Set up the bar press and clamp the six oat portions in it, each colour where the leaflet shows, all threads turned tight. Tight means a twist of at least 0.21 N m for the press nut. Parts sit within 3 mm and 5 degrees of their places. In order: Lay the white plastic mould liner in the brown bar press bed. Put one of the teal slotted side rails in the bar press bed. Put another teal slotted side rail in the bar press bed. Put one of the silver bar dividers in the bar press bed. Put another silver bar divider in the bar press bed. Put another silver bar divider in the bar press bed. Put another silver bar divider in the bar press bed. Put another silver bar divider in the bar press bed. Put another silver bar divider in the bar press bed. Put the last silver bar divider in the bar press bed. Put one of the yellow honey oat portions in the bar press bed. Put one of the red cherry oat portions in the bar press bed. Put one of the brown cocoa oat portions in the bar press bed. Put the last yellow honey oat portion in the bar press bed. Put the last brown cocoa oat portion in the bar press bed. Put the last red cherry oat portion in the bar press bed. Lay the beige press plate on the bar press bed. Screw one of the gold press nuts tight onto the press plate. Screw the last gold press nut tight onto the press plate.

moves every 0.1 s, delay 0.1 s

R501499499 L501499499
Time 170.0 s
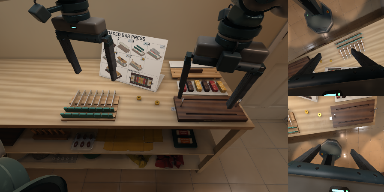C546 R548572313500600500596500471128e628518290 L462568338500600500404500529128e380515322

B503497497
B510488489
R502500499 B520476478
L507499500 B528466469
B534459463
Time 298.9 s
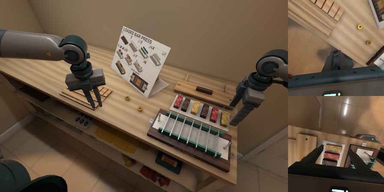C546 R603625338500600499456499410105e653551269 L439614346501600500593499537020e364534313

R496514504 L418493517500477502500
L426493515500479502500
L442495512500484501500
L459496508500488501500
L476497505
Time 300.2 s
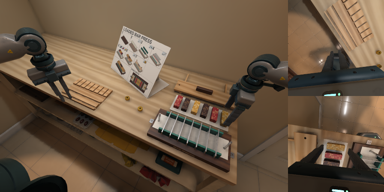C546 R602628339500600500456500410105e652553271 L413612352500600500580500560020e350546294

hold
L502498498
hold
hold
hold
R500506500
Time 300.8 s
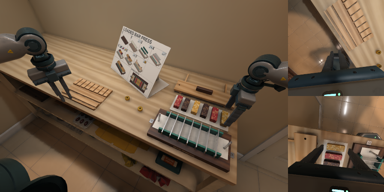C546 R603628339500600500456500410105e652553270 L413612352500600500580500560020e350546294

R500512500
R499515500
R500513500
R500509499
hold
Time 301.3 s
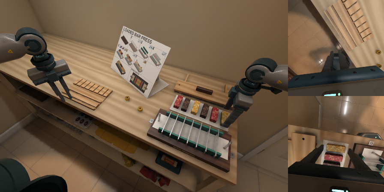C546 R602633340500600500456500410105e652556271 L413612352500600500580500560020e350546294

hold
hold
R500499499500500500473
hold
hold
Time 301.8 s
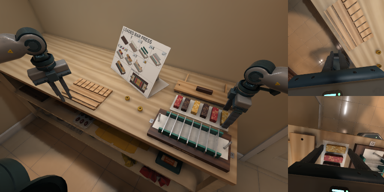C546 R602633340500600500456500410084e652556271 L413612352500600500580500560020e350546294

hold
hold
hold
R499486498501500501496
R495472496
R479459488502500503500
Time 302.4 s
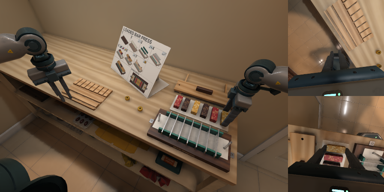C546 R602630339500600500456500410080e652555270 L413612351500600500580500560020e350546294

R461456478502500505500
R444461470503500507500
R434468464503501509500e498489503
R429473462504501510500e497490505
R429476461504501510500
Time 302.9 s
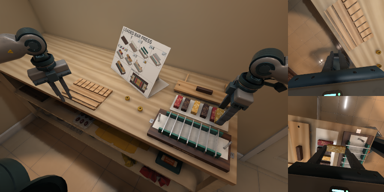C546 R581616329491599505455501411080e652550270 L413612352500600500580500560020e350546294

R435482464503500509500
R444489469502500508500
R457502476502500507500
R468514482 L501499499
R480521488501500504500
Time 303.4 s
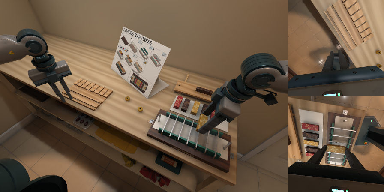C546 R560614318482598509454500411080e649551275 L413613352500600500580500560020e351546294

R490521493
R496515496
hold
hold
hold
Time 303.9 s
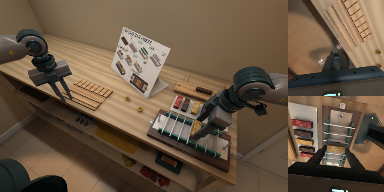C546 R557620317480597510454499411080e649555276 L413613352500600500580500560020e350546294

hold
R501502498
R502504497
R502504497
R502503498
R501503498e500500500
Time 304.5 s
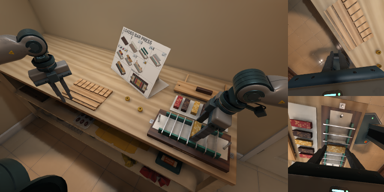C546 R558621316480597510455499411080e649556275 L413613352500600500580500560020e350546294

R501503498e500499500
R502503498500500499500
R503502498499500497500
R502504498497500493500
R500506499495500488500
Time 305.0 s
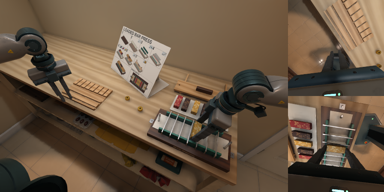C546 R558622316483598509455500411080e648554276 L413612352500600500580500560020e350546294

R498508500493500485500
R497509501492500484500
R498508500494500488500
R499506500
R500504499
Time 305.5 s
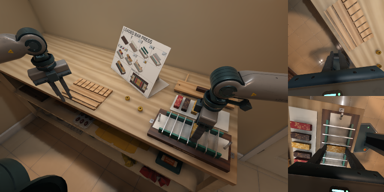C546 R558626316500600500454500411080e638552288 L413612351500600500580500560020e351546294

hold
hold
hold
hold
R501499499500500500524
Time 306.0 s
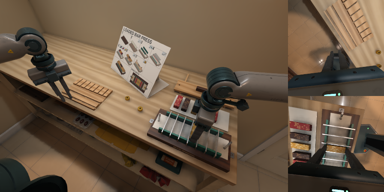C546 R557626316501600500455500411080e637552289 L413612352500600500580500560020e351546294

R501499498
hold
hold
R503494501
R507486505
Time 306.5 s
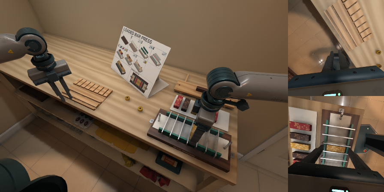C546 R558625317501600499455500411104e637552289 L413612352500600500580500560020e351546294

R519483515
R534487527500501501500
R549494539e518495480
R557499545
R560501548501501500500
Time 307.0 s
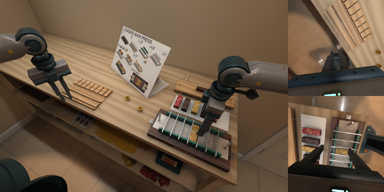C546 R571622328500600499454499411104e643549283 L413611352500600500580500560020e351546294

R559501547
R553503542
R544508535
R532513525
R520516514
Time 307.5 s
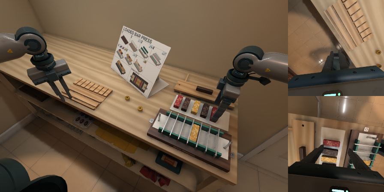C546 R590624344499600499453499412104e646551280 L413611352500600500580500560020e350546294

R511514506
R505509502
hold
hold
R500500499
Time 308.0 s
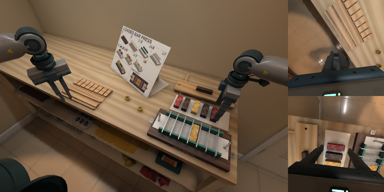C546 R592628346500600500453500412104e646553279 L413611352500600500580500560020e350546294

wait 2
R500507499
R500513499
R501516499
R501514499
hold
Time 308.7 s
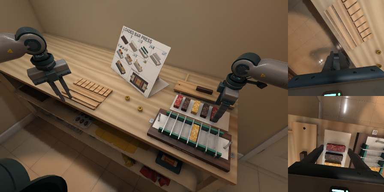C546 R592631346500600500453500412104e645555280 L413611352500600500580500560020e350546294

hold
hold
hold
R501500499500500500473
hold
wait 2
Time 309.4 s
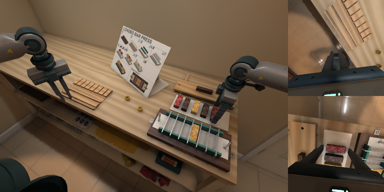C546 R592633346500600500453500412095e645556280 L413611352500600500580500560020e350546294

R500499498
hold
hold
hold
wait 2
R499484497
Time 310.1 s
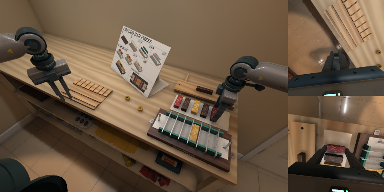C546 R592633345500600500453500412080e645556280 L413611352500600500580500560020e350546294

R495469492501500502500
R483458477502500504500e509480489
R469456460504500507500e514480481
R458460445505499509500e517484476
R452467436505499511500e517489474
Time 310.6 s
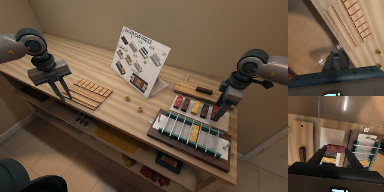C546 R584620336494600504453501412080e650550274 L413612351500600500580500560020e350546294

R452473436504499511500 Le502499503
R456480441504499510500
R464492452503499509500
R472507463502500507500
R482517476501500505500
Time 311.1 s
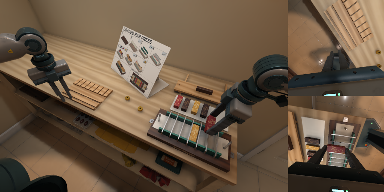C546 R568614315482598510454501411080e654548267 L413612352500600500580500560020e351546294

R490520486
R496515493
R499509496
hold
hold
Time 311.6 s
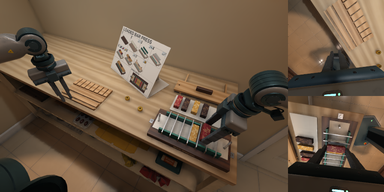C546 R565619312480597510454500411080e655552267 L413612352500600500580500560020e350546294

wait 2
R501501499
R502504499499500499500
R502504499
R501504499
R501503499
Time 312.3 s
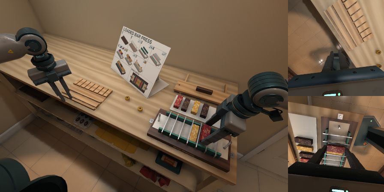C546 R566621312481598509454499411080e654553267 L413612352500600500580500560020e350546294

R501504499
R502503498500500499500
R503503498499500498500
R502503498497500493500
R500505499495500489500
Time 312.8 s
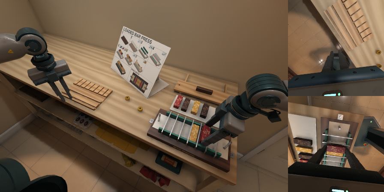C546 R566623312483598508454499411080e653554268 L413612352500600500580500560020e350546294

R498508500493500485500
R498509501492500484500
R498508500494500488500
hold
hold
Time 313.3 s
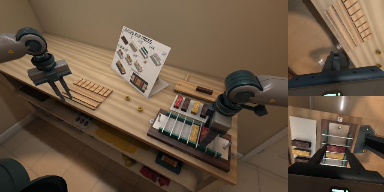C546 R566626312501600499454499411080e644552281 L413612352500600500580500560020e351546294

hold
hold
hold
hold
R500500499500500500524
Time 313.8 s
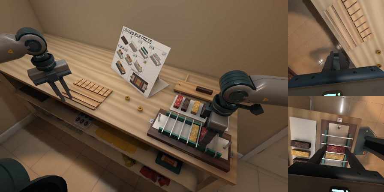C546 R566626312501600499454500411080e644552282 L413612352500600500580500560020e350546294

hold
hold
hold
R502495502
R504486507
R509483520
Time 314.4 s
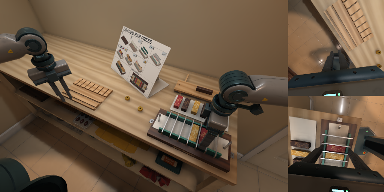C546 R566625313501600499454500411104e644551282 L413612352500600500580500560020e351546294

R517487538500501501500
R523494553501502501500
R528498563
R530500566501502501500e491500510
R529501565
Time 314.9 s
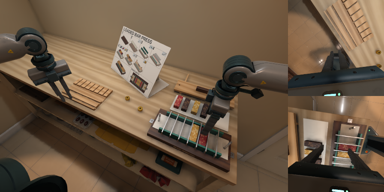C546 R574622333500600499452499412104e642550283 L413612352500600500580500560020e350546294

R526503558501502500500
R521508547
R516513533
R510516520
R505514509502500500500
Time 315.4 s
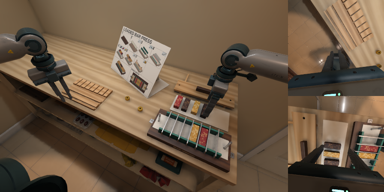C546 R582626351500600498451498413104e638552288 L413612351500600500580500560020e350546294

R502509503
R501504500
hold
hold
hold
